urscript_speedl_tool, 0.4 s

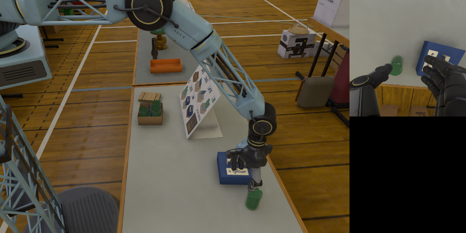R 263 758 595, -1 100 1, -14 -1 99, 78, tips 0 -51 176, 30 49 178, 0 50 178, -30 50 178. Base. Camera 893, -1 62 79, 100 1 0

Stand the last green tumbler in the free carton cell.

speedl(in_tool([-0.062, -0.090, 0.007, 0.01, 0.00, 0.11]), a=5)
rq_move(123)
set_thumb([0.000, 0.000, 0.000])
set_index([0.000, 0.000, 0.000])
set_middle([0.000, 0.000, 0.000])
set_ring([0.000, 0.000, 0.000])
set_base([0.000, 0.000, 0.000])
